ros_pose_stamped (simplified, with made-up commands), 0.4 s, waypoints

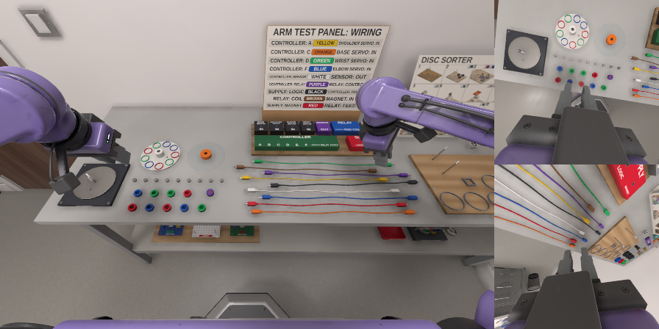R 484 -374 167, -6 -48 -87, 77 -58 27, 19. L 422 291 245, 37 0 -93, 0 -100 0, 21. Head 0 52. Camera 126 0 593, 62 0 -78, 0 -100 0
right_pose: {position: {x: 0.4841, y: -0.3743, z: 0.1669}, orientation: {x: 0.879, y: 0.405, z: -0.132, w: 0.214}}
right_gripper: {position: 0.0191}
left_pose: {position: {x: 0.4216, y: 0.2905, z: 0.2451}, orientation: {x: -0.982, y: 0.003, z: -0.191, w: 0.001}}
left_gripper: {position: 0.0211}
head: {pan: -0.001, tilt: 0.902}

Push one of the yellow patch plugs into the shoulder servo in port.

right_pose: {position: {x: 0.5085, y: -0.4112, z: 0.1275}, orientation: {x: 0.738, y: 0.549, z: -0.263, w: 0.291}}
left_pose: {position: {x: 0.4216, y: 0.2904, z: 0.2452}, orientation: {x: -0.982, y: 0.003, z: -0.190, w: 0.001}}
